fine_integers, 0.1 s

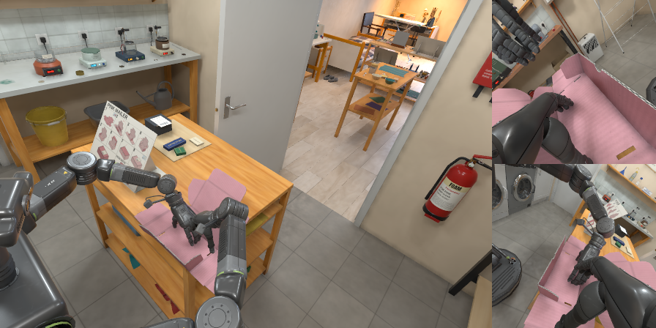R 501 -110 1008, -11 -3 -99, 5 100 -3, 96, tips 15 -12 123, 21 106 124, 4 106 125, -13 107 122, -28 104 102. L 538 37 865, 1 -3 -100, -1 100 -3, 96, tips 15 13 122, 21 -105 124, 4 -106 125, -13 -107 122, -28 -104 102. Base. Camera 98 -566 1807, 63 49 -60, 67 -73 11
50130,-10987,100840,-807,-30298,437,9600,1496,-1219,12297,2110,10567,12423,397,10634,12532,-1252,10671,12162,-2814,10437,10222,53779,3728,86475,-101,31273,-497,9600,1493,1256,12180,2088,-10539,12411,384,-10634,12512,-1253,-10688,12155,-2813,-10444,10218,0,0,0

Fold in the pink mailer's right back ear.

51411,-12596,101208,-3350,-29554,1091,9600,1495,-1212,12338,2112,10562,12425,393,10631,12533,-1256,10666,12164,-2816,10434,10224,53541,3877,84960,22,31401,-269,8878,1310,683,12281,2082,-10545,12407,424,-10152,12687,-1253,-10688,12155,-2812,-10444,10218,13,1,0
